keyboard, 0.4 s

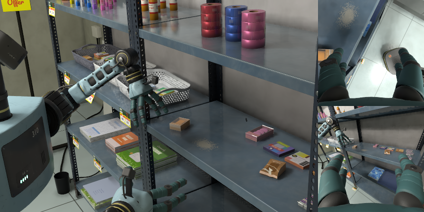R -45 518 853, 43 8 90, 90 4 -44, 112, tips 19 -66 131, 19 66 131, -19 66 131, -19 -66 131. L -67 595 1426, 33 90 -28, -56 -6 -83, 112, tips 19 66 131, 19 -66 131, -19 -66 131, -19 66 131. Camera 707, -2 36 93, 100 7 0

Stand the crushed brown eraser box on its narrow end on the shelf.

R> f3 s1 L> d1 f3
